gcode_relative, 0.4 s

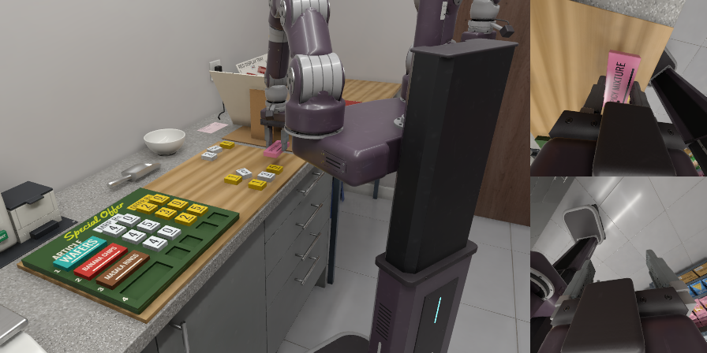R 96 -433 1222, 0 0 -100, 0 -100 0, 94. L 436 37 990, 0 0 -100, -85 -53 0, 45. Base. Camera -610 729 1493, 76 -47 -44, -53 -85 -2

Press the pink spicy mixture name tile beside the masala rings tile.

T1 G91 G1 X-0.1 Y0.5 Z0.2
T2 G91 G1 X-55.8 Y88.8 Z10.1 A-0.2 B-0.2 C0.0 S35.0
